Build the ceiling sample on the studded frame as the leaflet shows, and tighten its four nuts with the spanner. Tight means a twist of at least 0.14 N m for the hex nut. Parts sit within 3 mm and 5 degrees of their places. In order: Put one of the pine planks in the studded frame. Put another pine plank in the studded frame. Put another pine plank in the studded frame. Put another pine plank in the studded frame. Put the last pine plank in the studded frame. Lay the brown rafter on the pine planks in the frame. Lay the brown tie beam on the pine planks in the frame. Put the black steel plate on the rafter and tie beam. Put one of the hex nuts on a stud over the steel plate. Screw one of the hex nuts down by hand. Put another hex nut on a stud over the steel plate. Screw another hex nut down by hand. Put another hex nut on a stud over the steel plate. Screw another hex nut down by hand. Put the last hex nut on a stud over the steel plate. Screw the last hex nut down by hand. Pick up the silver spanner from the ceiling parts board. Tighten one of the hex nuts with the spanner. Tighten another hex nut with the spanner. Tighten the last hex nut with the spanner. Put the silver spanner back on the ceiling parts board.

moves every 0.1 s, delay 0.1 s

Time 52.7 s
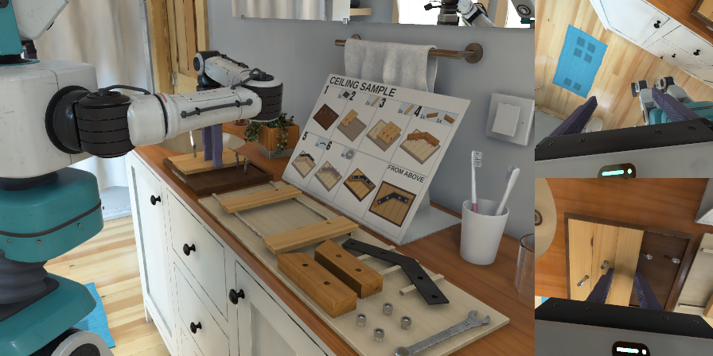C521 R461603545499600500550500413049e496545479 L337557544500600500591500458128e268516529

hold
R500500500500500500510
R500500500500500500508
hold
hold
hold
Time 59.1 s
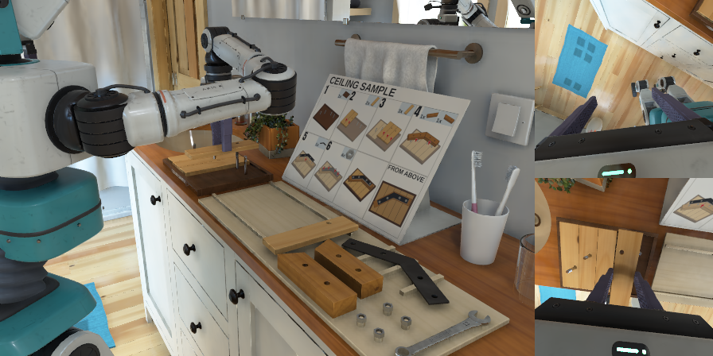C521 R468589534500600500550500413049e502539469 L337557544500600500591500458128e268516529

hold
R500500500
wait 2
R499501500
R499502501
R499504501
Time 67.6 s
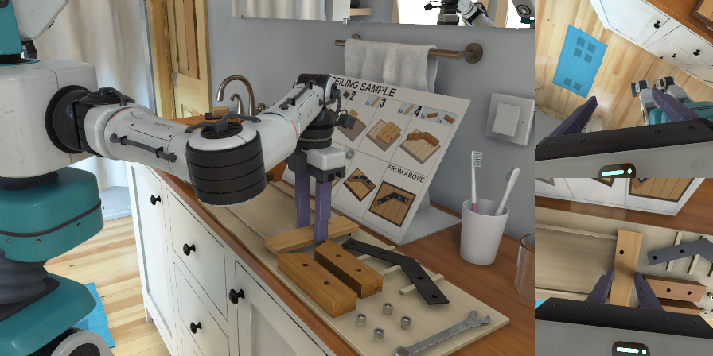C521 R519603444500600500550500413049e487544376 L337557544500600500591500458128e268516529

R500500500500499500490
hold
hold
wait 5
R500490500
R500479501
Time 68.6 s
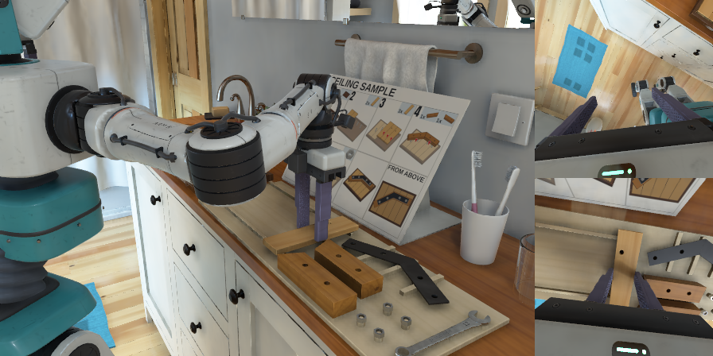C521 R519601444500600500550500414049e487544377 L337557544500600500591500458128e268516529

R498469505
R494464511e510495511
R486472524e515488518
R479485536
R476495542500500501500
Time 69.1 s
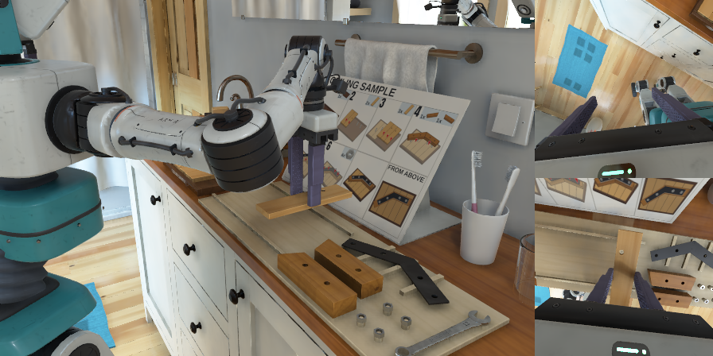C521 R514587454501600499550499414049e495541385 L337557544500600500591500458128e268516529

R475499544
R475500544
R475500543
R475500543
R475500544e515506549
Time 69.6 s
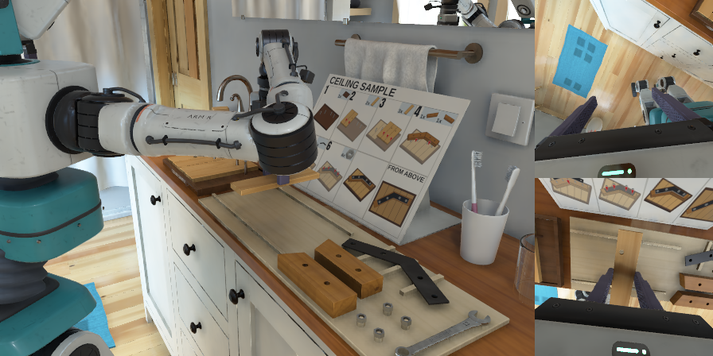C521 R500587478500600499550499413049e507545408 L337557544500600500591500458128e268516529

R475500544e512503549 Le499499499
R475500543e508502550
R476500543e505501550
R475500543e500495548 Le500500500
R475500543e497490545
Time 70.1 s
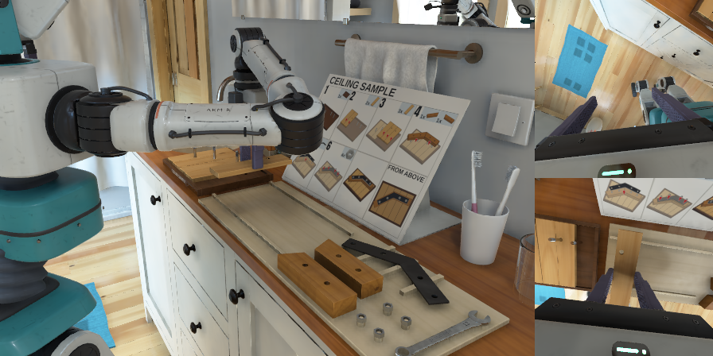C521 R486587502500600499550499413049e511545436 L337557544500600500591500458128e268516528

R475500543e494484542
R477500540e492487539
R481500534
R487505524
R493510513
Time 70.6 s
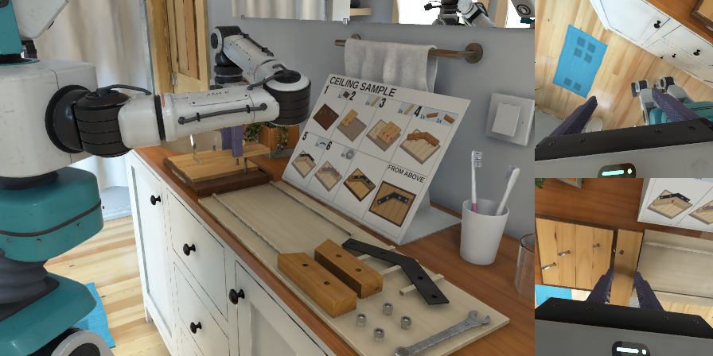C521 R475588522500600499550499413049e507540457 L337557545500600500591500458128e268516528

R497507505
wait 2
R500500500
hold
R500501500
R500502500
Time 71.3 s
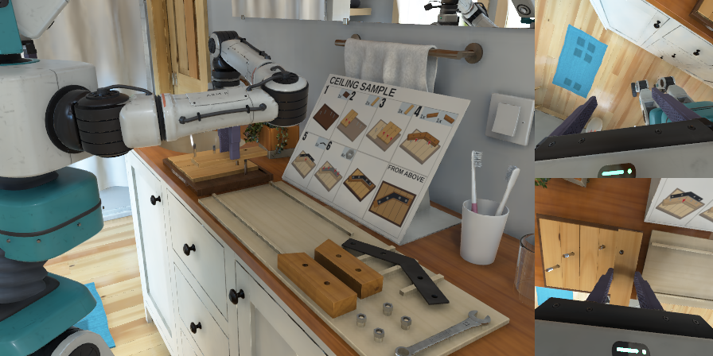C521 R474590523500600500550500413049e507541458 L337557544500600500591500458128e268516528

R500504500
R500505500
R500505500
R500506500
R500506499
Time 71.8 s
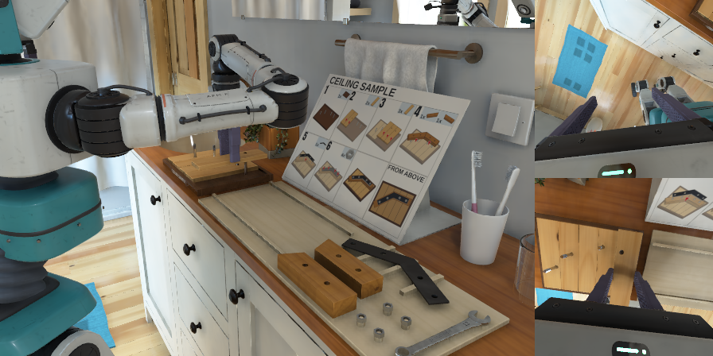C521 R474592523500600500550500413049e507542458 L337557544500600500591500458128e268516528

R500506499
R500505500
R500505501
R500505500
R500505499
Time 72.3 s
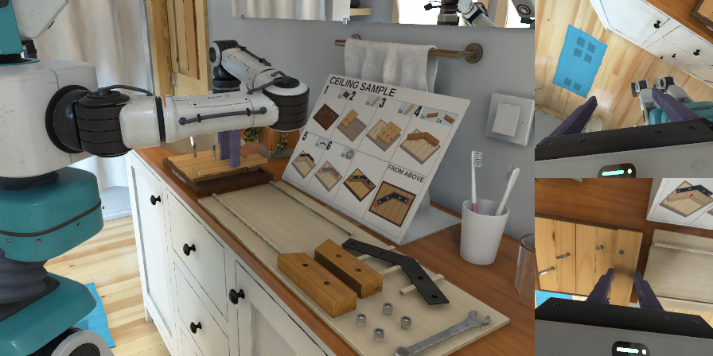C521 R474595523500600500550500413049e507544457 L337557544500600500591500458128e268516528

R500505499
R500505500499500501500
R499505500
R499504500
R500504500500500501500
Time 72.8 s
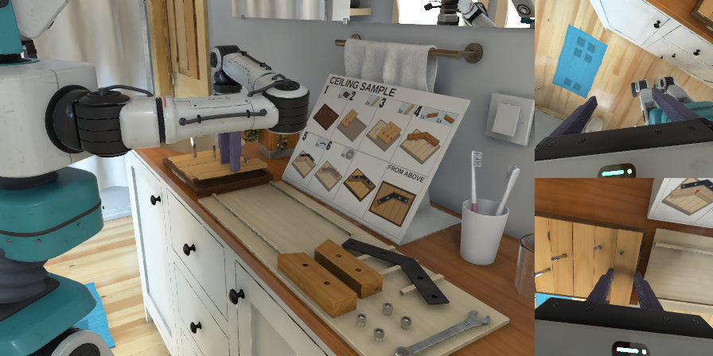C521 R474598523499600499550500413049e507545457 L337557544500600500591500458128e268516528

R500505499
R500505499
R499505500
R499505500
R500505500
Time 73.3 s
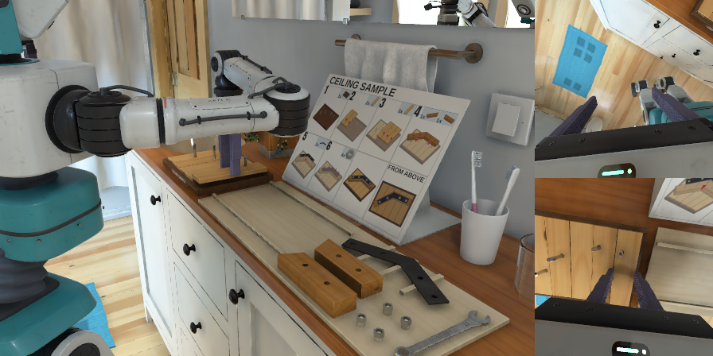C521 R474601523498600499550500413049e507546457 L337557544500600500591500458128e268516528

R501503500
R501501501
R501501501
R500502501501500499500
R500501500501500498500
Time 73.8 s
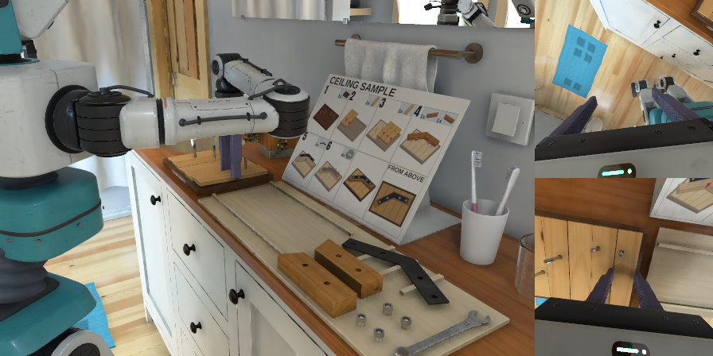C521 R474602523498600499550500413049e507547456 L337557544500600500591500458128e268516528

R500501500
hold
hold
R500500500500500500510
R500500500500500500508
hold
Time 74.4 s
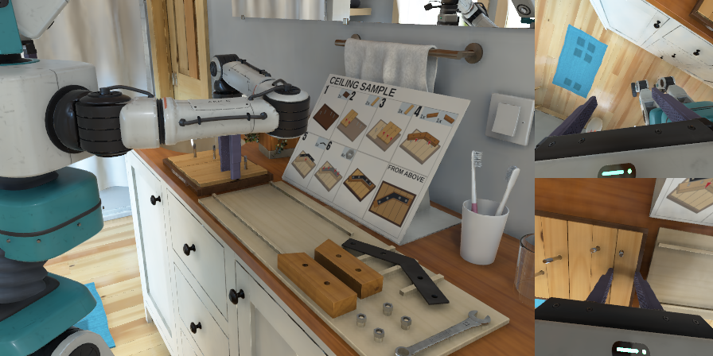C521 R474603523500600500550500413055e507547456 L337557544500600500591500458128e268516528

hold
R500498500
R500489500
R500478499
R502470494500498500500
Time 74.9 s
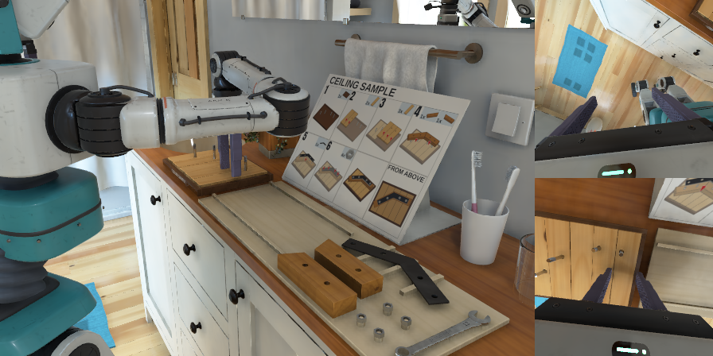C521 R474598523500600500550500413057e507545457 L337557544500600500591500458128e268516528

R505468486500494500496e503485489
R511479471500489500500
R515493459500484500500
R517500454500481500500
R517501453499481500500
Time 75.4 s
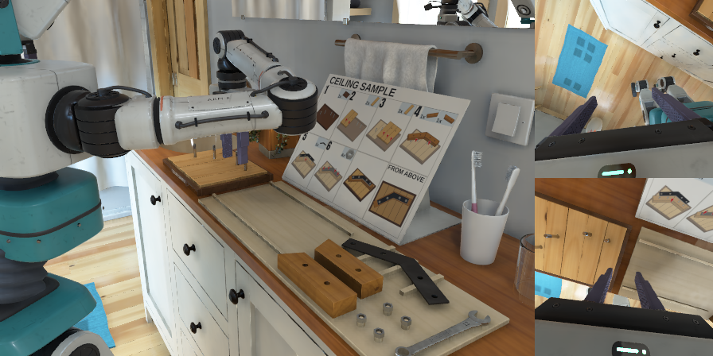C521 R481589506500600501569501428053e511542440 L337557544500600500591500458128e268516528

R517500454499481500500
R517500454499481500500
R517501453499482500500
R517501453499482500500
R517500454499481500500
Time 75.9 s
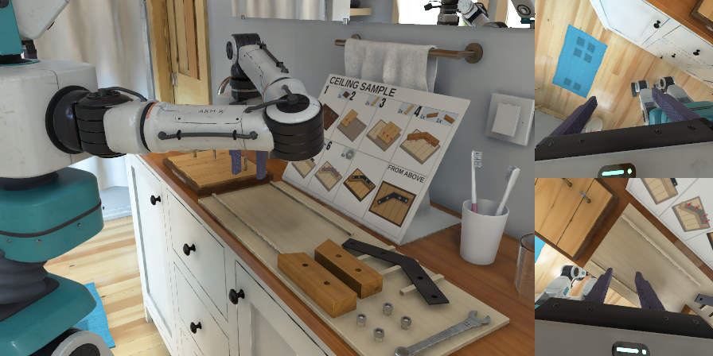C521 R490589480500600501590501456053e508544410 L337557544500600500591499458128e268516528

R517500454499481500500
R517500454499482500500
R517500454499481499500e475504455
R517500454499481500500e470503458
R517500454499481500500e465494459
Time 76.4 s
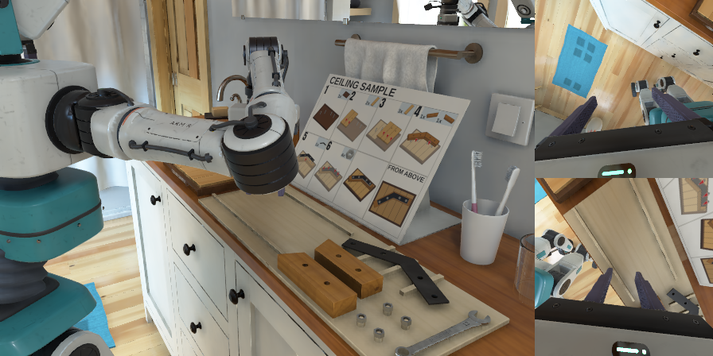C521 R499589455500600501600500491053e493545383 L337557544500600500591499458128e268516528

R517500453499481500500e461484461
R517500454499481500500e459479465
R517500454500481499500e458477472
R518499454500481499500e461483477
R518499454500481499500e467492483
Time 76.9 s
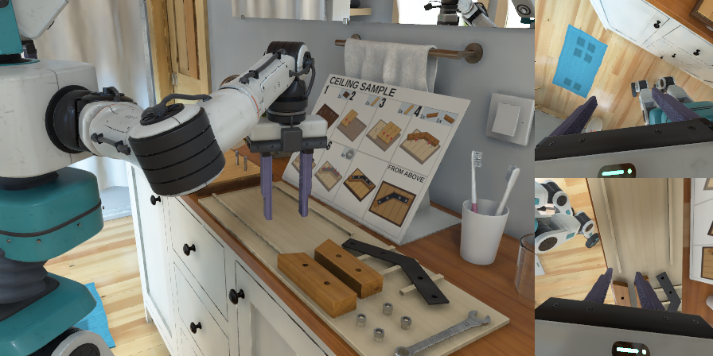C521 R509589429500600501596500527053e471535365 L337557544500600500591500458128e268516528

R517501454499482499500e473502486
R516506456499485499500
R515512460499489500500
R511513470499494500500
R507512481
